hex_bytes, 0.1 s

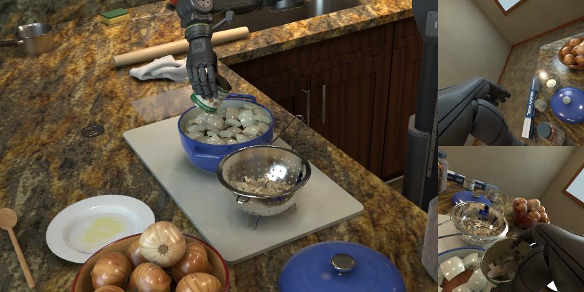R -44 668 1364, 24 96 -12, -13 -9 -99, 60, tips 12 5 105, 17 78 106, 3 78 105, -11 77 102, -23 76 91. L 363 291 1097, 0 100 0, 30 0 95, 81, tips 13 10 103, 18 -89 104, 3 -90 105, -11 -90 102, -24 -88 86. Camera 890, -3 52 85, 100 5 0

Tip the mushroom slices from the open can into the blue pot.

80E7FE8137F074479B6FA800800800800800800800800800800800800800800800800800800800800800000800800800800800800800800800800800800800800800
